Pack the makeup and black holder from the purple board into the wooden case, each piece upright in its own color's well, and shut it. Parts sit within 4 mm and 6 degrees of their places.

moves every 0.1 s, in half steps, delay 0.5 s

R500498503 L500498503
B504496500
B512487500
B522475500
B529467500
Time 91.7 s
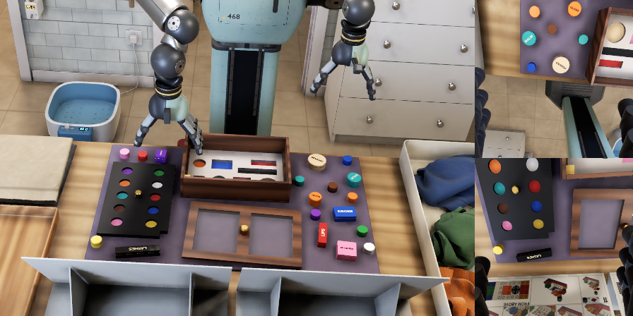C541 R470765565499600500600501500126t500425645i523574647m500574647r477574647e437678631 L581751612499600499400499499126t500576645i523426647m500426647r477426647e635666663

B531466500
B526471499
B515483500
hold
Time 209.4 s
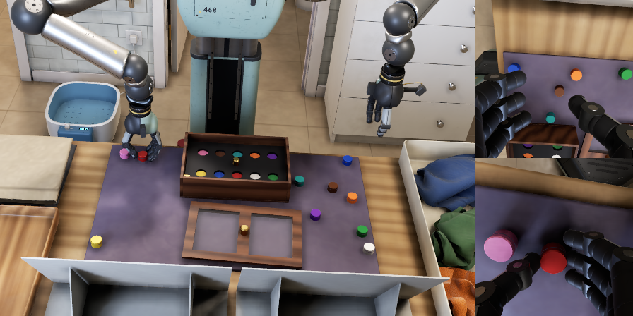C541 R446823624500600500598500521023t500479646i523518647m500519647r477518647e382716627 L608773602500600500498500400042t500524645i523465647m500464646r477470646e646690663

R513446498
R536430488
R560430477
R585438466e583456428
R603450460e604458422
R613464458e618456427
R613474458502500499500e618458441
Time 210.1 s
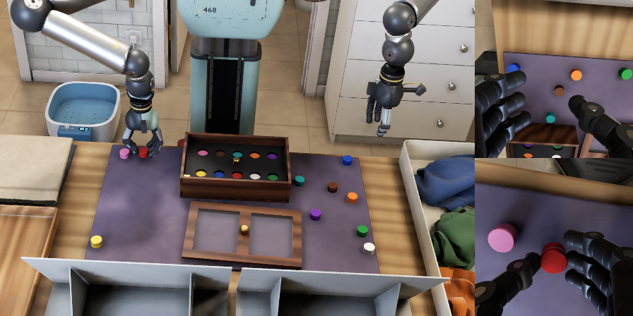C541 R448818624500600500598500521023t500479646i523518647m500519647r477518647e382713627 L608773602500600500498500400042t500524645i523465647m500464646r477470646e646690663

R612482456e615474454
R612488456
R610498457
R610508457
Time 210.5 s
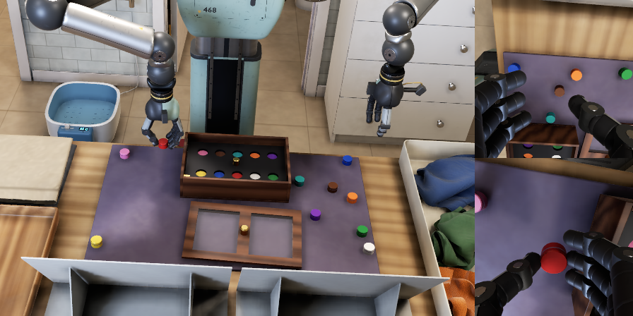C541 R468804615500600500598500521023t500479646i523518647m500519647r477518647e405702609 L608773602500600500498500400042t500524645i523465647m500464646r477470646e646690663

R597520462
R580530470e584520492
R547536482
R520538493
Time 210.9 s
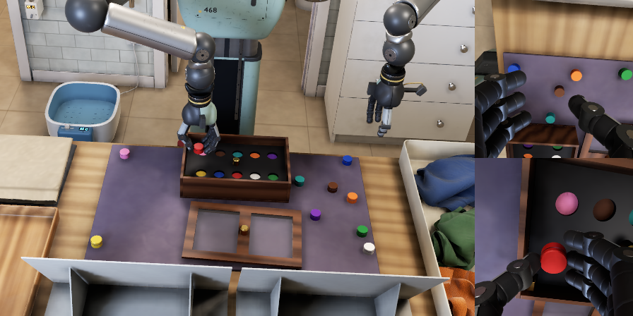C541 R493801605500600501598500521023t500479646i523518647m500519647r477518647e430699601 L608773602500600500498500400042t500524645i523465647m500464646r477470646e646690663

R503526498
hold
hold
hold
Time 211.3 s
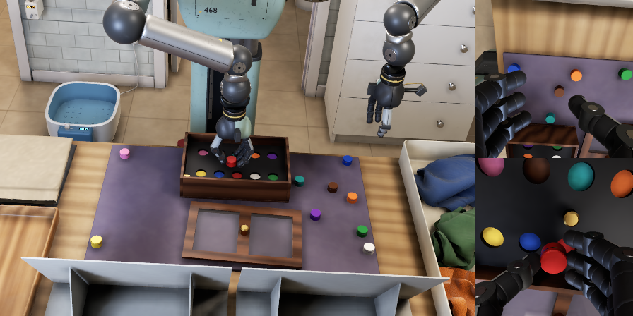C541 R513806597500600501598500521023t500479646i523518647m500519647r477518647e448703598 L608773602500600500498500400042t500524645i523465647m500464646r477470646e646690663

hold
hold
R495498504
hold
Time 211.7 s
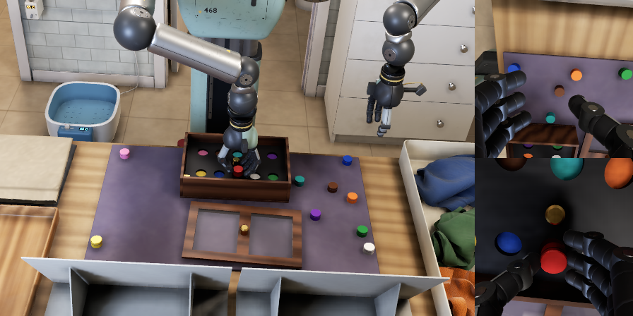C541 R515810597500600500598500521023t500479646i523518647m500519647r477518647e449706598 L608773602500600500497500400042t500524645i523465647m500464646r477470646e646690663

hold
hold
R496502501
R496506501
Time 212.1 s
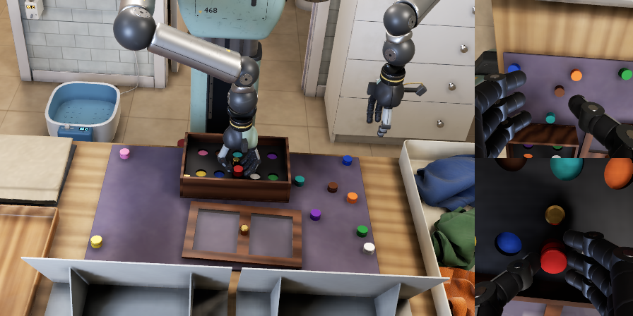C541 R515810597500600500598500521023t500479646i523518647m500519647r477518647e449706598 L608773602500600500498500400042t500524645i523465647m500464646r477470646e646690663

R497508502
R497508502
R497506502
R497506502
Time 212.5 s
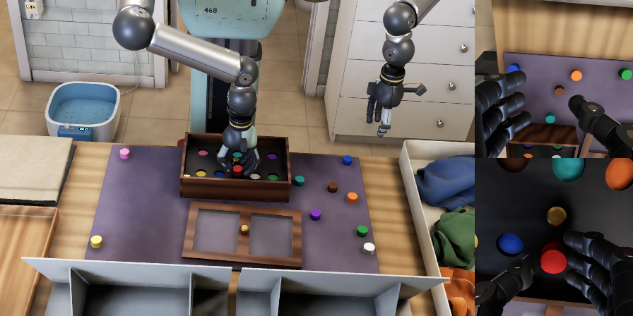C541 R514811597500600500598500521023t500479646i523518647m500519647r477518647e448706598 L608773602500600500498500400042t500524645i523465647m500464646r477470646e646690663

hold
hold
R500500503t500500499m500498499
Rt500500499m500499500
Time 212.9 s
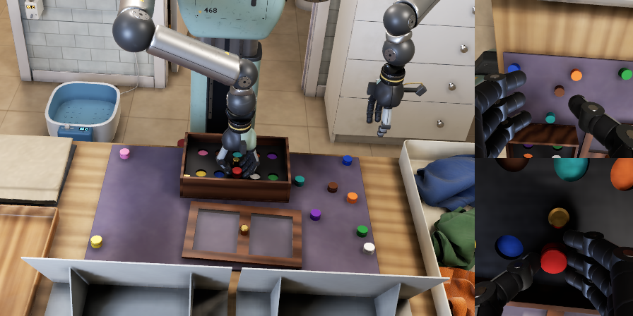C541 R514812597500600500598500521023t500479646i523518647m500519647r477518647e448707598 L608773602500600500498500400042t500524645i523465647m500464646r477470646e646690663

Rt500499500m500499500
Ri500501500m500501500r500501500
Ri500502500r500502500
Rt500499500m500501500
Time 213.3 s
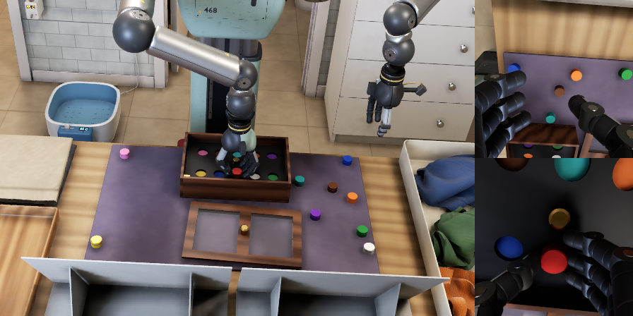C541 R514813597500600500598500521023t500479646i523518647m500520647r477518647e449708598 L608773602500600500498500400042t500524645i523465647m500464646r477470646e646690663

R497496502t500497500i500504500m500503500r500504500
R497488502t500492500i500507500m500506499r500507500
R497474502t500494500i500506500m500505499r500506500
R491464504t500497500m500502500
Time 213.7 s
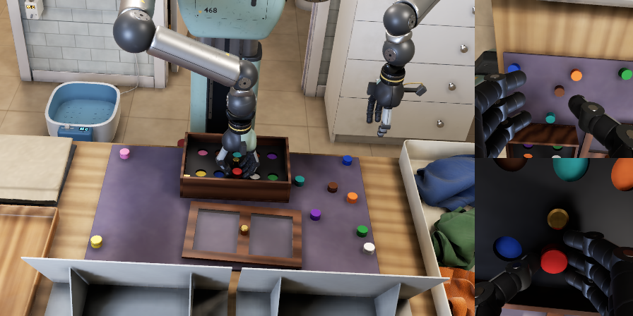C541 R514813597500600500598500521026t500478645i523519647m500521647r477518647e449708598 L608773602500600500498500400042t500524645i523465647m500464646r477470646e646690663

R468460511500504500500i500501500
R442464523500506500500m500499500
R413474530500510500500e420476510
R395482536500512500500
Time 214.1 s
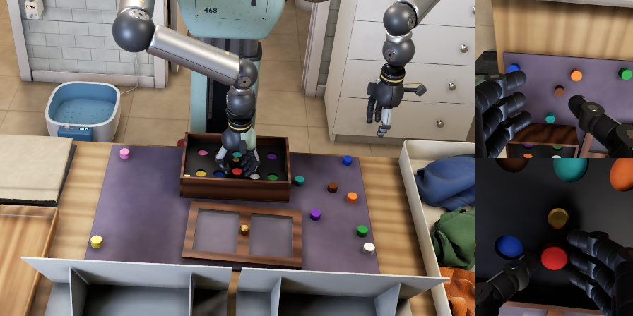C541 R514811597500600500598500521034t500474645i523524647m500525647r477524647e448707598 L608773602500600500498500400042t500524645i523465647m500464646r477470646e646690663

R384490542500512500500
R382498543501512502500
R382504543501512502500
R384508542500514500500e391504552
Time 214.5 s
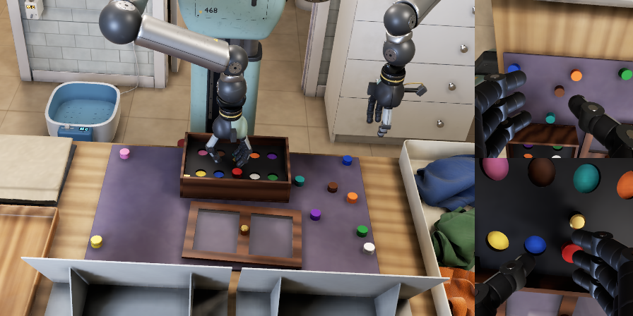C541 R503803601500600500599500517036t500472645i523526647m500526647r477526647e436701599 L608773602500600500498500400042t500524645i523465647m500464646r477470646e646690663

R387512542500514500500e391506562
R384516542500512500500e389514576
R386520541501512502500e394518585
R390526540501512502500e399522596
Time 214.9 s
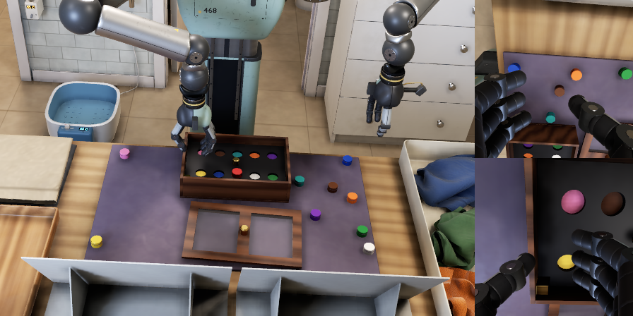C541 R477802610500600500600500508036t500472645i523526647m500526647r477526647e411701606 L608773602500600500498500400042t500524645i523465647m500464646r477470646e646690663

R399534536500510500500e414530599
R416536531498508501500e435528586
R440538523500508503500
R465536514
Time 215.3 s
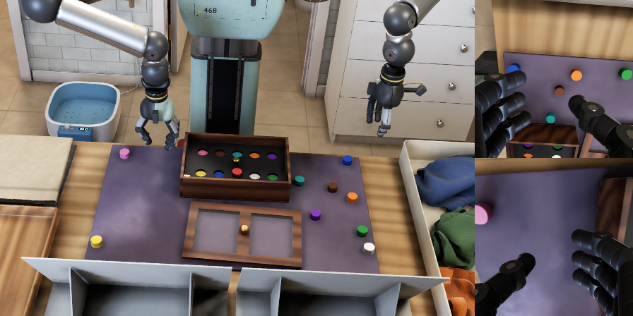C541 R453806618501600500600499498036t500472645i523526647m500526647r477526647e387703623 L608773602500600500498500400042t500524645i523465647m500464646r477470646e646690663

R485522506
hold
hold
hold
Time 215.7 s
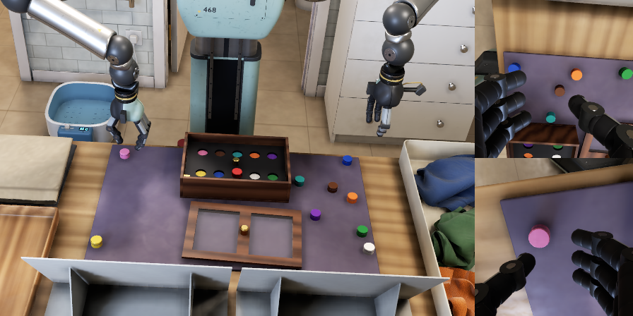C541 R436813625500600500600500492036t500472645i523526647m500526647r477526647e373708639 L608773602500600500498500400042t500524645i523465647m500464646r477470646e646690663

hold
hold
R501500502
R503500500
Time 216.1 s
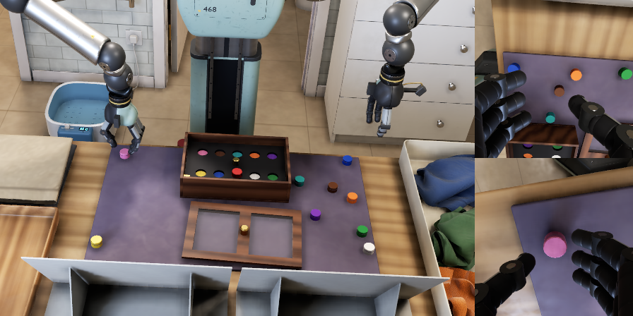C541 R433817626500600500600500491036t500472645i523526647m500526647r477526647e370710643 L608773602500600500498500400042t500524645i523465647m500464646r477470646e646689663

hold
hold
hold
R501508504499500498500
R501516504
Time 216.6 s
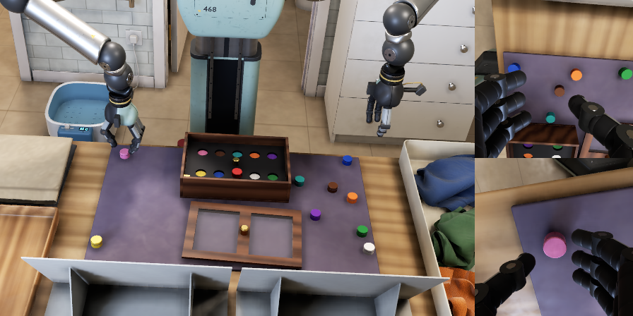C541 R433817626500600500600500491036t500472645i523526647m500526647r477526647e371710643 L608773602500600500498500400042t500524645i523465647m500464646r477470646e646689663

R501522504e502520499
R501524502e500526500
R500520503e501522502
R498514501e498512501
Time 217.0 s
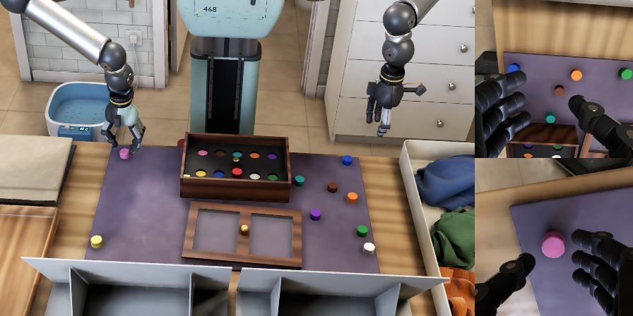C541 R433817626500600500600500491036t500472645i523526647m500526647r477526647e371710642 L608773602500600500498500400042t500524645i523465647m500464646r477470646e646689663

Re501510502
R500502503
hold
hold
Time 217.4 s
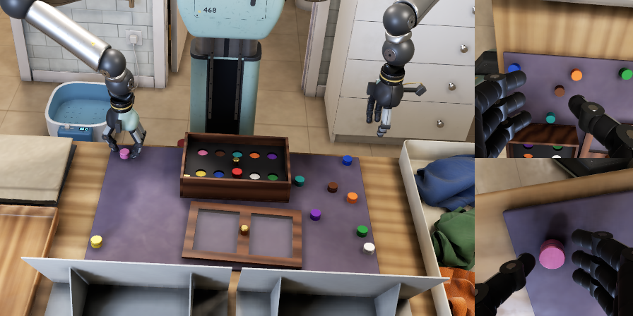C541 R433822626500600500600500491036t500472645i523526647m500526647r477526647e371714643 L608773602500600500498500400042t500524645i523465647m500464646r477470646e646690663

Rt500507500i500492500m500492500r500492500
hold
hold
hold
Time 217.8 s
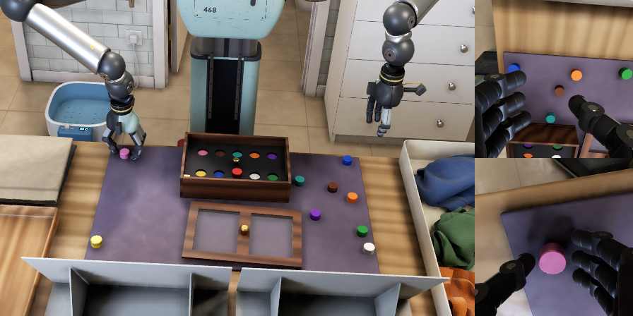C541 R433824626500600500600500491036t500472645i523526647m500526647r477526647e371717643 L608773602500600500498500400042t500524645i523465647m500464646r477470646e646690663

Rt500504499m500496499
Rt500505498m500495499
Rt500506497m500493498
Rt500507497m500491498
Rm500490497
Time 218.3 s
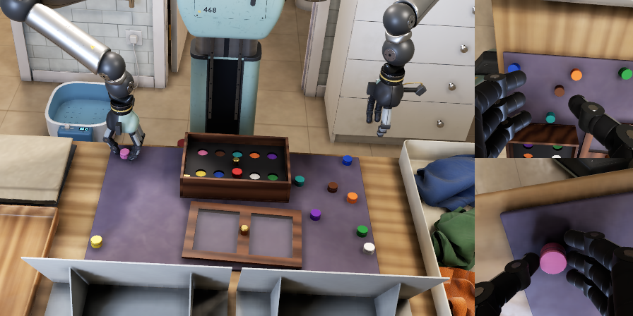C541 R433824626500600500600500491025t500477646i523519647m500520647r477519647e371717643 L608773602500600500498500400042t500524645i523465647m500464646r477470646e646690663

Rm500488496
hold
hold
R503472500500502500500
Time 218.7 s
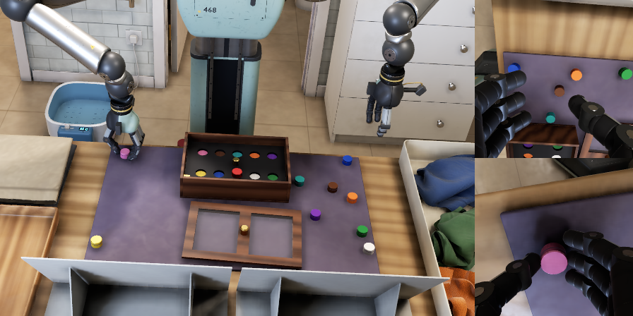C541 R433823626500600500600500491023t500479644i523518647m500520647r477518647e371717643 L608773602500600500498500400042t500524645i523465647m500464646r477470646e646690663

R510444500
R534426499500508500500
R560424497502514499500e538462437
R587434492502518499500e568456404
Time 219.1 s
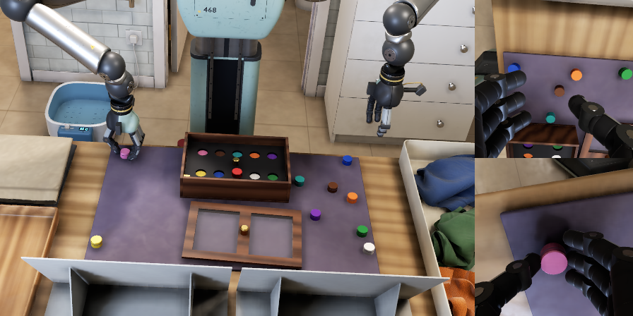C541 R433824626500600500600500491023t500479644i523518647m500519647r477518647e371717643 L608773602500600500498500400042t500524645i523465647m500464646r477470646e646690663

R604450489501522502500e598444381
R614464489501524502500e621450382
R618474491500526500500e627472400
R620488493502526499500e623492418
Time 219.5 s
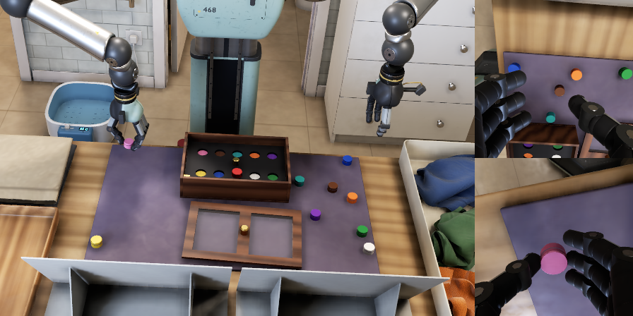C541 R441809625501600500599499484023t500479644i523518647m500519647r477518647e374710637 L608773602500600500498500400042t500524645i523465647m500464646r477470646e646690663

R614502492502526499500e625488434
R600518493500522497500e617490452
R581532492499518498500e596508465
R548540497499512498500
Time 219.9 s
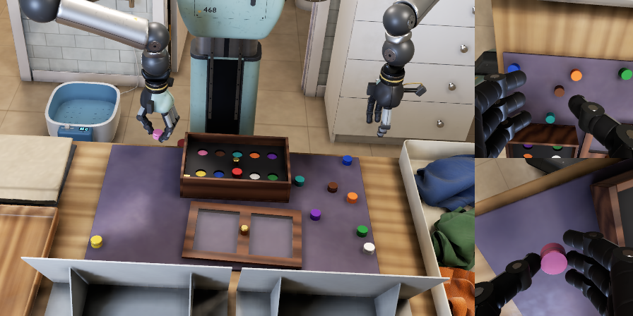C541 R465801622500600499595500467023t500479644i523518647m500519647r477518647e399701613 L608773602500600500498500400042t500524645i523465647m500464646r477470646e646690663

R519540498
R503526500
R497508502
R497500502500500500500
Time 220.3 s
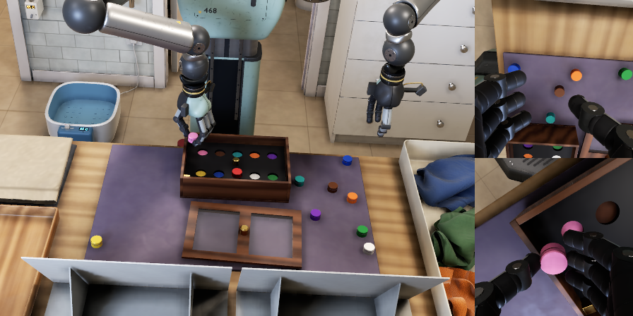C541 R487805620500600500588500452023t500479644i523518647m500519647r477518647e425700602 L608773602500600500498500400042t500524645i523465647m500464646r477470646e646690663

hold
hold
hold
hold
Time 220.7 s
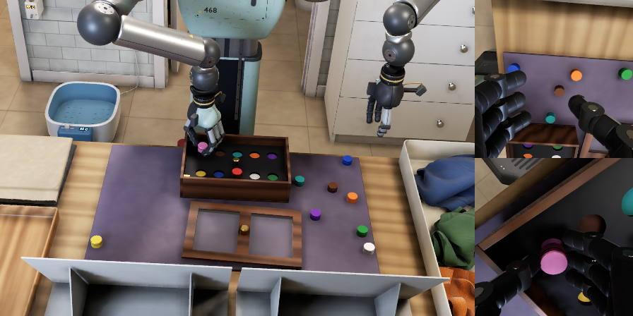C541 R490810620500600500587500450023t500479644i523518647m500519647r477518647e428705600 L608773602500600500498500400042t500524645i523465647m500464646r477470646e646690663

hold
R497498502
R497498502
hold
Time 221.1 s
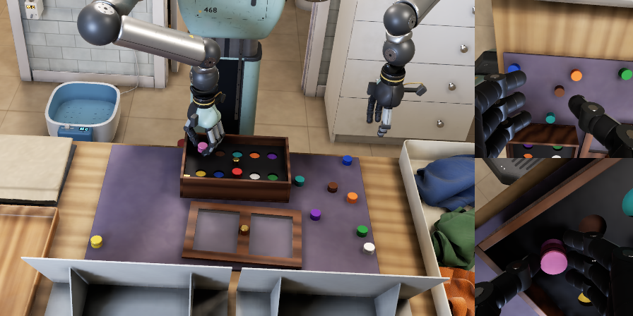C541 R490810620500600500587500450023t500479644i523518647m500519647r477518647e428705600 L608773602500600500498500400042t500524645i523465647m500464646r477470646e646690663

hold
R498500501
R500502503
R500506503
R500508503
R498506501
R497506502
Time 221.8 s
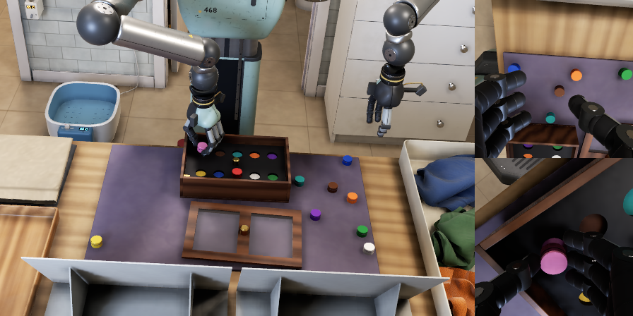C541 R489810620500600500587500450023t500479644i523518647m500519647r477518647e428705600 L608773602500600500498500400042t500524645i523465647m500464646r477470646e646690663

R497506502
R498504501
hold
hold
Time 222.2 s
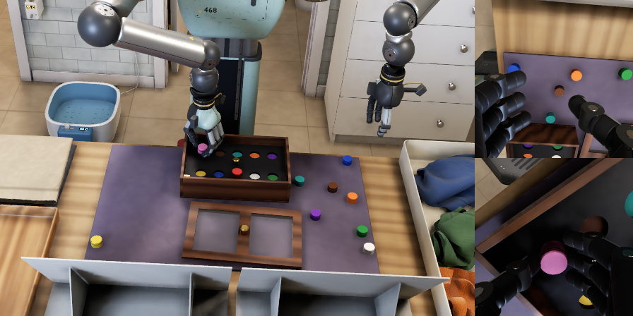C541 R490812620500600500587500450023t500479644i523518647m500519647r477518647e428706600 L608773602500600500498500400042t500524645i523465647m500464646r477470646e646690663

hold
Rt500500501m500499500
Rt500501500m500499500
Rt500499500i500501500m500501500r500501500
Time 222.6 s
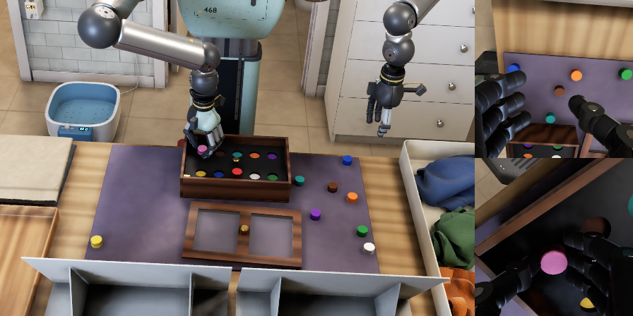C541 R490813620500600500587500450023t500479644i523518647m500519647r477518647e428707600 L608773602500600500498500400042t500524645i523465647m500464646r477470646e646690663

hold
Rt500499499i500502500m500501500r500502500
Ri500502500m500501500r500502500
R498496504t500495500i500506500m500506500r500506500
R498488504t500495500i500506500m500507499r500506500
R497472500i500505500m500505499
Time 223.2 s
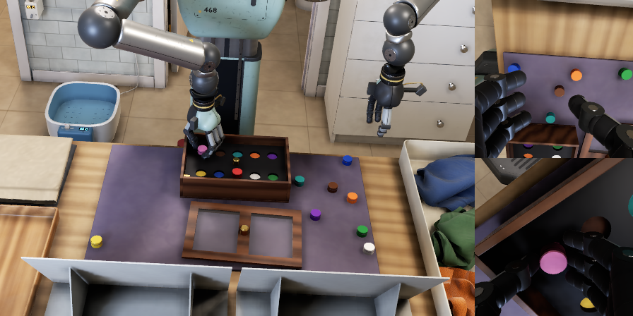C541 R490813620500600500587500450025t500477645i523518647m500521647r477518647e428707600 L608773602500600500498500400042t500524645i523465647m500464646r477470646e646690663

R492460496t500498501m500501500
R479454478500496500500
R463456458500492500500m500499500e444458519
R442470433500486500500e430466527
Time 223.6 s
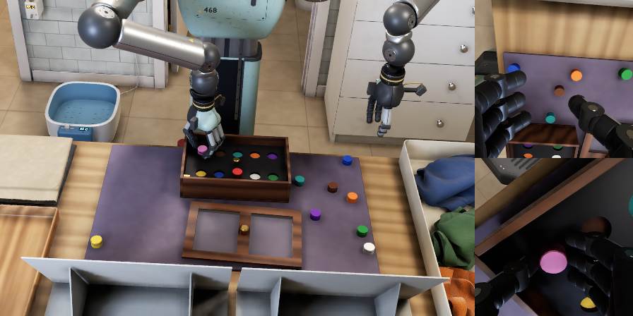C541 R490812620500600500587500450031t500475644i523522647m500524647r477522647e428706600 L608773602500600500498500400042t500524645i523465647m500464646r477470646e646690663

R428484414500484500500e424478532
R421496404500482500500e430488533
R420504403500482500500
R422510406498482501500
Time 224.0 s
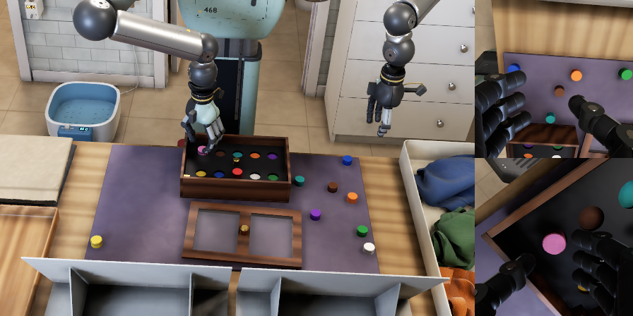C541 R487804616500600500588500452037t500472645i523526647m500526647r477526647e421699603 L608773602500600500498500400042t500524645i523465647m500464646r477470646e646690663

R424514405497482500500
R421518404497480500500
R419520406498480501500e492504503
R422522406498482501500e508506494
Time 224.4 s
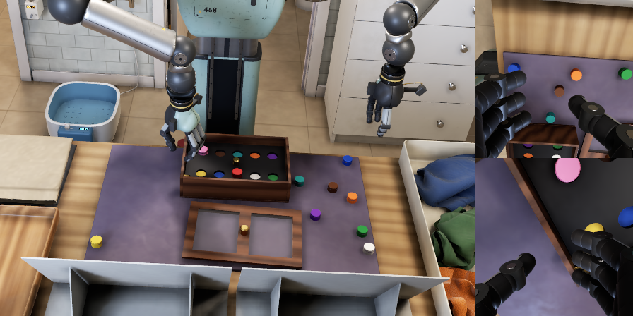C541 R472801597500600501593500463036t500472645i523526647m500526647r477526647e406696610 L608773602500600500498500400042t500524645i523465647m500464646r477470646e646690663

R422524403498482501500e516512488
R424528405498482501500e518532484
R424528409497482500500e527540480
R428528417497484500500e536540478
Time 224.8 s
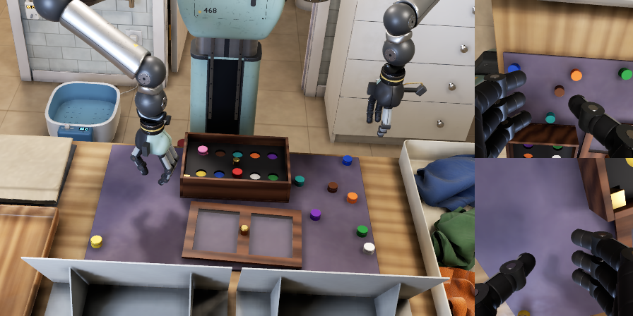C541 R457804579501600500597499475036t500472645i523526647m500526647r477526647e401698612 L608773602500600500498500400042t500524645i523465647m500464646r477470646e646690663

R438526427498484501500e542546476
R451522442498488501500
R467516460497492500500
R483508480
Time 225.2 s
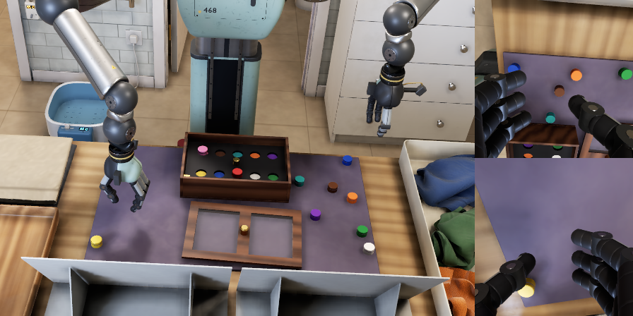C541 R438811555500600501599500489036t500472645i523526647m500526647r477526647e404703610 L608773602500600500498500400042t500524645i523465647m500464646r477470646e646690663

hold
R497498502
hold
hold
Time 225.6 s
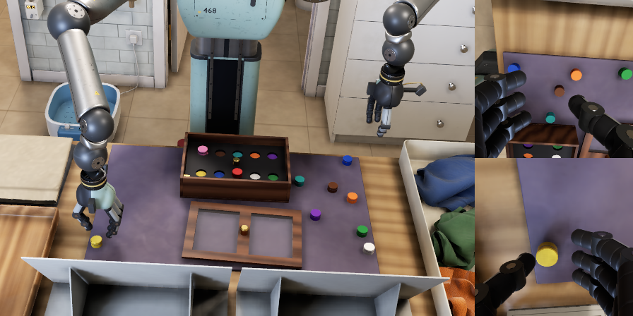C541 R427816541501600501600499499036t500472645i523526647m500526647r477526647e410710606 L608773602500600500498500400042t500524645i523465647m500464646r477470646e646690663

R502506506
R503514508
R503520508
R501522504
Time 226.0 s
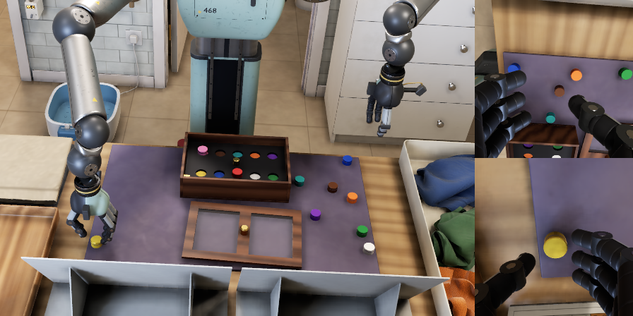C541 R425817539501600500600499501036t500472645i523526647m500526647r477526647e412711605 L608773602500600500498500400042t500524645i523465647m500464646r477470646e646690663

R500520503
R500514503
hold
R500500503
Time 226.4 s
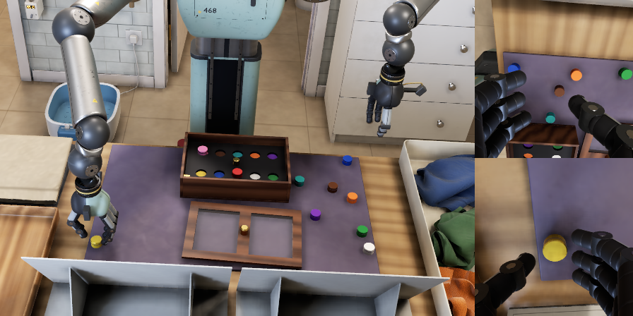C541 R425819539501600500600499500036t500472645i523526647m500526647r477526647e412713605 L608773602500600500498500400042t500524645i523465647m500464646r477470646e646690663

hold
hold
hold
R500500503
